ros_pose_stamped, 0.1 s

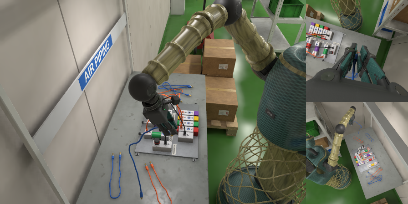R 764 50 453, -38 3 -92, 44 88 -15, 13. Base. Camera 999 589 1078, -24 -73 -64, -94 34 -4
pose: {position: {x: 0.7636, y: 0.0498, z: 0.4529}, orientation: {x: -0.239, y: -0.951, z: 0.032, w: 0.194}}
gripper: {position: 0.0128}
base: {forward: 0.0000, left: 0.0000, turn_left: 0.000}

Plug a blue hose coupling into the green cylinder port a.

pose: {position: {x: 0.7636, y: 0.0498, z: 0.4531}, orientation: {x: -0.239, y: -0.951, z: 0.032, w: 0.193}}
gripper: {position: 0.0000}
